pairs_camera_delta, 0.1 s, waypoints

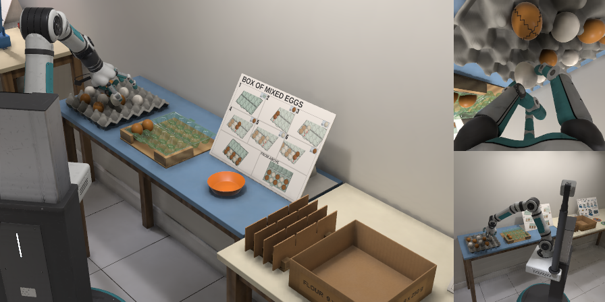R -419 -217 2478, 37 59 72, 65 -72 26, 104, tips 0 28 100, 27 -9 151, 45 61 146, -45 61 146, -25 -8 151. Base. Camera 1137, 0 -87 -50

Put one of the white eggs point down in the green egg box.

position x=+10 y=-11 z=-16 rotation rx=+0.0 ry=+0.1 rz=-0.4 grip=-1 index index_x=-6 index_y=+1 index_z=-2 middle middle_x=+0 middle_y=+1 middle_z=+0 ring ring_x=+0 ring_y=+1 ring_z=+0 little little_x=+6 little_y=+1 little_z=-2 | base forward=-1 left=+0 turn_left=+0.0
